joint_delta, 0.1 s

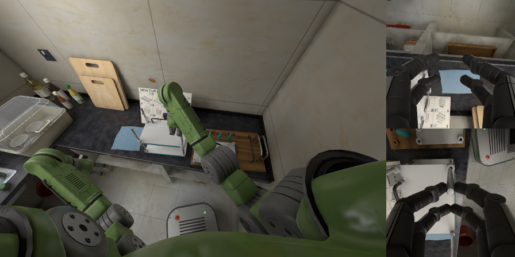R joints -26 1 81 32 119 149 -20, 503 11 322, 0 -1 -100, -96 26 0, 8, tips 18 -12 146, 18 12 146, -18 6 144, -18 -6 144. L joints 44 -22 60 77 139 138 -18, 393 437 231, 22 -5 -97, 26 97 0, 32, tips 18 24 147, 18 -24 147, -18 -23 147, -18 24 146. Torso joints 836. Base. Camera 105 -10 895, 57 -9 -81, -16 -99 0

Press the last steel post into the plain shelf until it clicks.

R504501497501507501498492t500506497i500490496m500496498r500504498 L500500500500500500500499i500500500m500500500r500500500 B500500500
